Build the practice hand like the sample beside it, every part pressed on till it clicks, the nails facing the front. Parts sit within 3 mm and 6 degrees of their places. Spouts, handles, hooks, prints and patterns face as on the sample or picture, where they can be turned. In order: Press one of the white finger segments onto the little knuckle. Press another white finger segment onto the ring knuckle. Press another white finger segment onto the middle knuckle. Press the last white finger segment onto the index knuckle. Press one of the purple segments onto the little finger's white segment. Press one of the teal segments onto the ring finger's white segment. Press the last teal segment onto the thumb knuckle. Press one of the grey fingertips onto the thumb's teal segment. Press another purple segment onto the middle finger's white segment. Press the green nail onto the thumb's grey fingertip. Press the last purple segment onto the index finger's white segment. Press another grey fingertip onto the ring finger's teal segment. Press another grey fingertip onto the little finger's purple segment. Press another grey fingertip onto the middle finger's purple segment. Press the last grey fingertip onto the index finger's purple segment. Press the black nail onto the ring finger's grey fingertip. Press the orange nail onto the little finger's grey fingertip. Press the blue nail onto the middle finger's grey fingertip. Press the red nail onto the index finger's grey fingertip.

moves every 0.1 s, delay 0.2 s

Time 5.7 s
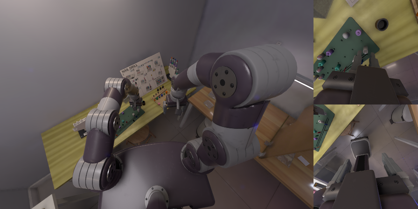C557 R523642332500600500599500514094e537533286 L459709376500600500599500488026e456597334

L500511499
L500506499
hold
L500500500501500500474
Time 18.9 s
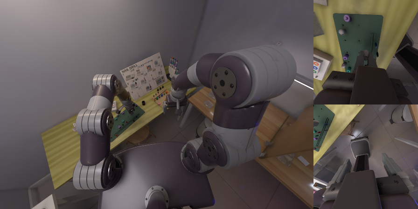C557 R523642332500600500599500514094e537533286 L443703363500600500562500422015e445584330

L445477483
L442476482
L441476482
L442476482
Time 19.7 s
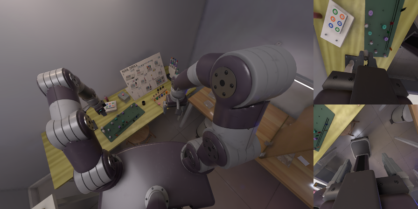C557 R523642332500600500599500514094e537533287 L396683349501600500562500422015e416568314

L444477483
L448479484
L457484487
L467490490
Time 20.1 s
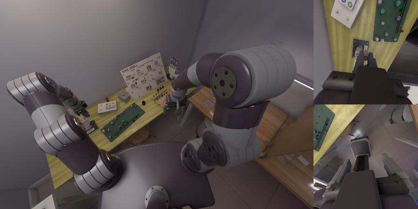C557 R523642332500600500599500514094e537533287 L373673342501600500562500422015e405566306

L479499493
L488507495
L495508498
L499505499
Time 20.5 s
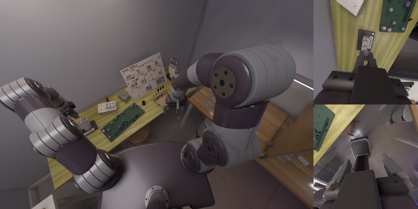C557 R523642332500600500599500514094e537533287 L362673339500600500562500422015e400569304

L501502499
hold
hold
hold
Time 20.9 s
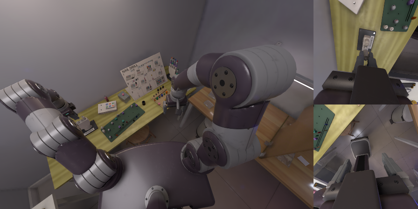C557 R523642332500600500599500514094e537533287 L362675339500600500562500422015e399570304

hold
hold
hold
L502498499
L503498499
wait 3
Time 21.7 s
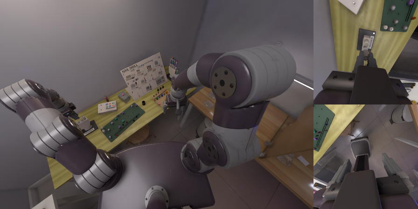C557 R523642332500600500599500514094e537533287 L362674339500600500562500422015e399570304

L501502500
L501506500
L501511500
L501516500
L502516500
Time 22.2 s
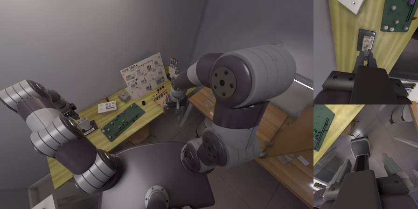C557 R523642332500600500599500514094e537533287 L362677339500600500562500422015e398572305

L501513499
L502511499
L503511499
L503510499
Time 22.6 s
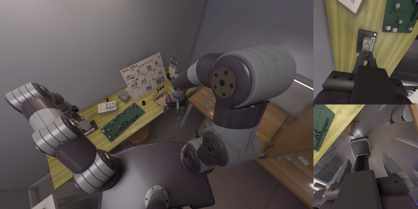C557 R523642332500600500599500514094e537533287 L362683339500600500562500422015e397576306

L503512499
hold
hold
L503513499
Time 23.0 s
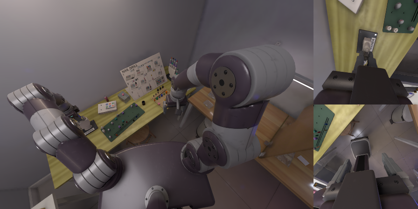C557 R523642333500600500599500514094e536533288 L361683340499600500562501422015e396577307

L503514499
L503515499
L503516499
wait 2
L503510499
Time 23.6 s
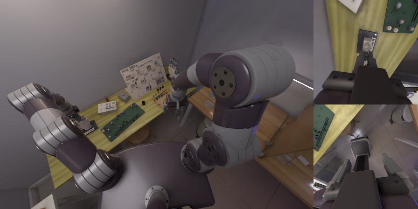C557 R522642333500600501599500514094e536533288 L361684340498600501562502422015e396577308

L503505499
L502501499
L502498500500500499510
L502497500
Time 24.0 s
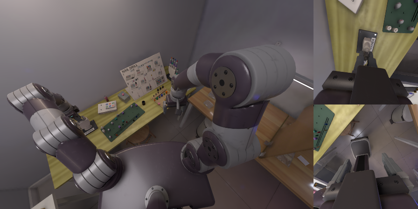C557 R523642333500600500599500514094e537533287 L362683339500600500562500422015e397576306

hold
L502497499
hold
hold
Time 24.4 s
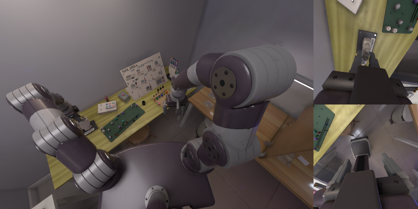C557 R523642332500600500599500514094e537533287 L362683339500600500562500422025e397576306

L501498499
L501496499
L501492499
L501485499
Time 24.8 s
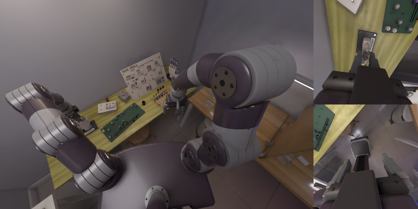C557 R523642332500600500599500514094e537533287 L362682339500600500562500422025e398575306

L502478499
L505476498500497500500
L509478497500494500500
L515489495500489500500
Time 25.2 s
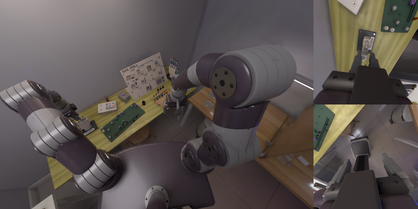C557 R523642332500600500599500514094e537533287 L363675339500600500563500423025e400570304

L523501492500482500500
L532514490500475500500
L539524487499469500500
L544530485500465499500
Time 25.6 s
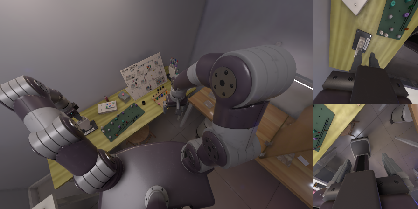C557 R523642332500600500599500514094e537533287 L372675336499600501581501442025e404565303

L546531485500464499500
L540532486500469500500
L532533489500475500500
L521533493500483500500
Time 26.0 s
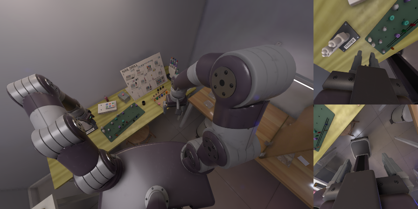C557 R523642332500600500599500514094e537533287 L391691330500600500600500492025e408568308

L511531496500491500500
L505527498501496500500
L502522498
L501514499
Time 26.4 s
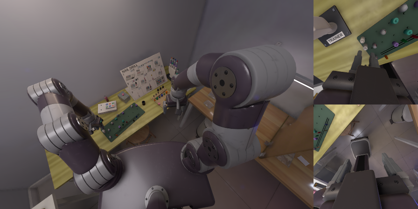C557 R523642332500600500599500514094e537533287 L396703329500600500600500505025e408579313

L501507499
hold
L500499499500500500500
hold
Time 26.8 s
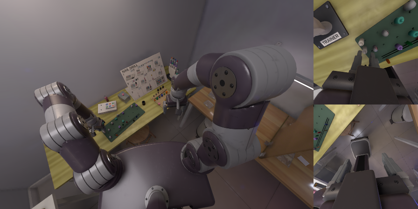C557 R523642332500600500599500514094e537533287 L396707328500600500600500505025e407583314

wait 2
L500502500
L499507500
L499513499
L499518498
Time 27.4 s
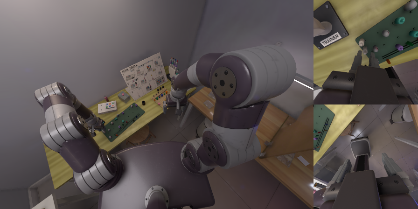C557 R523642332500600500599500514094e537533287 L395709329500600500600500505025e406584314

L499515499
L500509499
L501504499
L501501499500500500475
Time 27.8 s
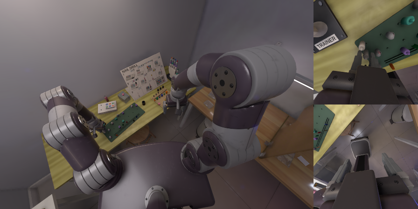C557 R523642332500600500599500514094e537533287 L395715328500600500600500505025e405590315

hold
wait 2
L501498500
L501496500
L501491499
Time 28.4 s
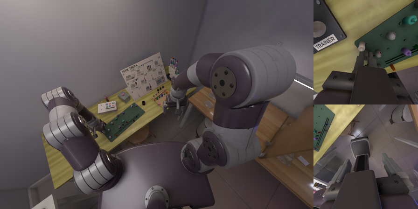C557 R523642332500600500599500514094e537533287 L395716328500600500600500505015e405591315

L500481499
L499471499500502500500
L493461501500506500500
L485455503500511500500
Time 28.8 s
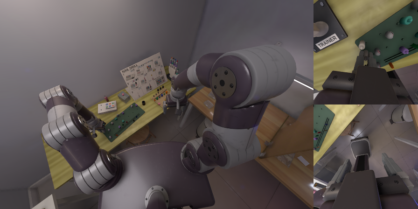C557 R523642332500600500599500514094e537533287 L395708328500600500600500504015e406584314

L472453504500520500500
L461455506499528500500
L454455507499533500500
L452456508500534500500
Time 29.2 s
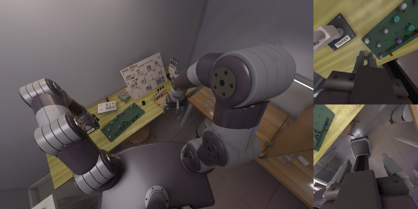C557 R523642332500600500599500514094e537533287 L386691330500600501598500482015e405570306

L455459507500533500500
L461464506500529500500
L469476505500523501500
L478489503500517501500
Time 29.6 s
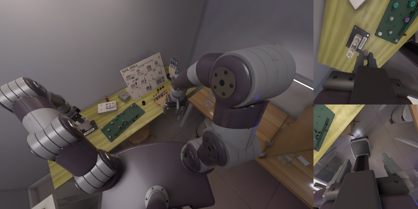C557 R523642332500600500599500514094e537533287 L367673333501600500578500438015e401565301

L487502502500510501500
L493511501500505500500
L498512500
L500508499
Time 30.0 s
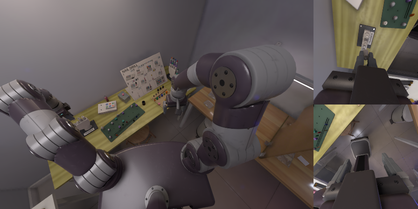C557 R523642332500600500599500514094e537533287 L358671335500600500563500422015e397569301

hold
hold
hold
hold
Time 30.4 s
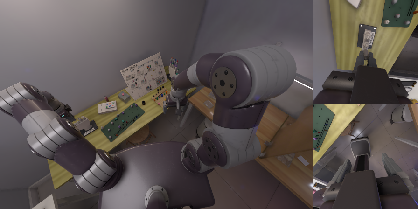C557 R523642332500600500599500514094e537533287 L357674335500600500562500422015e397571302

hold
L502501500
L502504501
L502510501
L501514501
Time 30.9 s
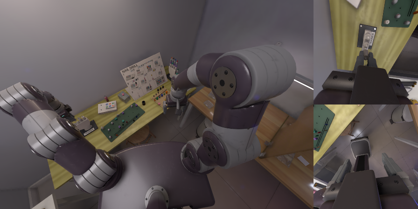C557 R523642332500600500599500514094e537533287 L357676336500600500562500422015e397571302

L501515500
L501513499
L502511499
L502514499
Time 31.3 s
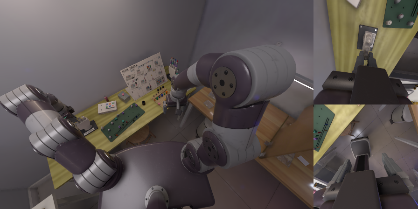C557 R523642332500600500599500514094e537533287 L357680336500600500562499422015e395575304

L502518498
L502522498
L502524498
L502526498
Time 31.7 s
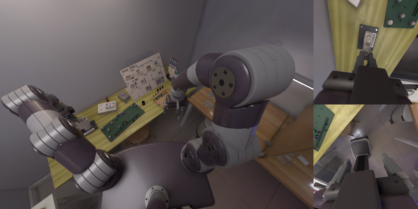C557 R522642333500600501599500514094e535533288 L356681337499600500562501422015e393576305

hold
hold
L502523498
L502519498
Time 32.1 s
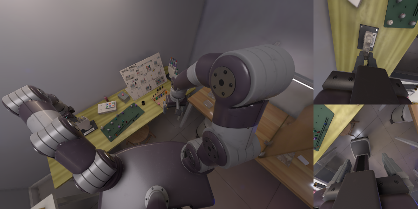C557 R522642333500600501599500514094e535533289 L355681338498600500562501422015e393577306

L502510498
L502500498
L502490498
L501481497
